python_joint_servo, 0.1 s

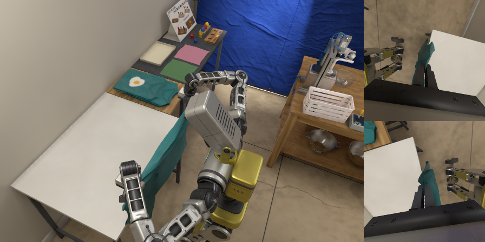R joints 141 70 -117 120 -69 97 -43, 351 -298 316, 8 0 -100, -100 0 -8, 4. L joints 141 70 -118 120 -69 97 138, 348 299 316, 7 0 -100, 100 0 7, 5. Torso joints 426. Base. Camera -45 737 1385, 26 -63 -73, -91 -42 4
right.servo_j([2.453, 1.221, -2.047, 2.093, -1.203, 1.693, -0.743])
right.gripper.move(0.004)
left.servo_j([2.462, 1.227, -2.054, 2.096, -1.198, 1.697, 2.400])
left.gripper.move(0.005)
torso.move(0.426)
base.move(0.000, 0.000, 0.000)

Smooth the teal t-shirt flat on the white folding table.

right.servo_j([2.451, 1.218, -2.046, 2.086, -1.204, 1.693, -0.747])
right.gripper.move(0.000)
left.servo_j([2.462, 1.227, -2.054, 2.096, -1.198, 1.699, 2.400])
left.gripper.move(0.000)
